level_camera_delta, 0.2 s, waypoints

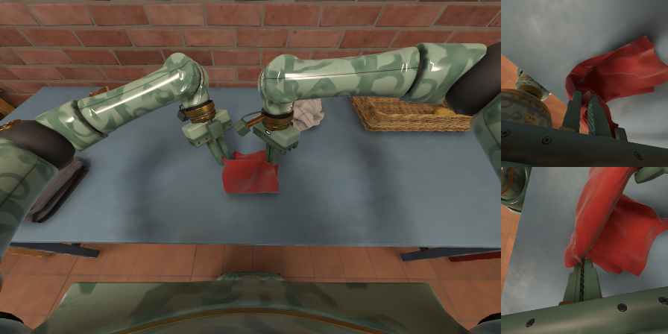R 58 378 275, 0 99 -16, -62 13 78, 2. L -76 375 280, 28 89 -35, 73 3 69, 12. Base. Head 0 56. Camera 497, 0 83 56, 100 0 0

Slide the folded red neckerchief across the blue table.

R500505522496500500499 L500504523498500500494 B500500500
